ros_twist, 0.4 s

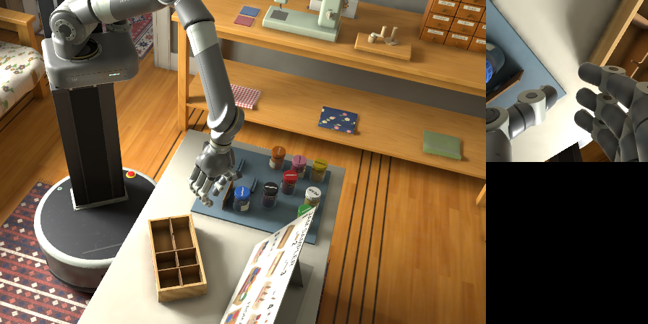R 602 285 927, 4 -13 -99, 28 -95 14, 20, tips 0 -23 176, 30 20 178, 0 21 178, -30 21 178. Base. Camera 1603 -92 2087, -65 31 -69, 35 93 8

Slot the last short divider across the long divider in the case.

twist: {linear: {x: -0.068, y: 0.076, z: 0.006}, angular: {x: 0.00, y: 0.01, z: -0.68}}
gripper: {position: 0.021}
thumb: {thumb_x: 0.000, thumb_y: 0.000, thumb_z: 0.000}
index: {index_x: 0.000, index_y: 0.000, index_z: 0.000}
middle: {middle_x: 0.000, middle_y: 0.000, middle_z: 0.000}
ring: {ring_x: 0.000, ring_y: 0.000, ring_z: 0.000}
cmd_vel: {linear: {x: 0.000, y: 0.000}, angular: {z: 0.000}}
